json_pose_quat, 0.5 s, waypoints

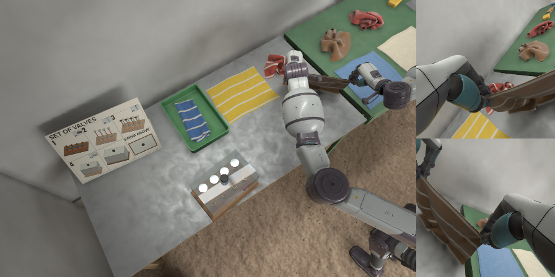R 806 -89 198, 38 -18 -91, 82 -40 42, 0, tips 20 52 154, 27 65 155, 6 61 154. L 1021 93 198, 19 -18 -96, -72 64 -26, 0, tips 21 -49 154, 32 -62 155, 6 -60 153. Base. Camera 526 851 1268, 37 -20 -91, -58 -81 -6
{"right": {"position": [0.806, -0.089, 0.198], "rotation": [0.182, 0.828, 0.518, 0.115], "gripper": 0.000, "thumb": [0.020, 0.052, 0.154], "index": [0.027, 0.065, 0.155], "middle": [0.006, 0.061, 0.154]}, "left": {"position": [1.021, 0.093, 0.198], "rotation": [0.051, -0.405, 0.904, -0.123], "gripper": 0.000, "thumb": [0.021, -0.049, 0.154], "index": [0.032, -0.062, 0.155], "middle": [0.006, -0.060, 0.153]}, "base": [0.000, 0.000, 0.000]}

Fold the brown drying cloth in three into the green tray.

{"right": {"position": [0.781, -0.060, 0.164], "rotation": [0.179, 0.818, 0.535, 0.115], "thumb": [0.025, 0.084, 0.139], "index": [0.029, 0.043, 0.146], "middle": [0.007, 0.051, 0.149]}, "left": {"position": [0.998, 0.121, 0.165], "rotation": [0.052, -0.409, 0.903, -0.122], "thumb": [0.025, -0.081, 0.140], "index": [0.028, -0.040, 0.145], "middle": [0.007, -0.052, 0.149]}}
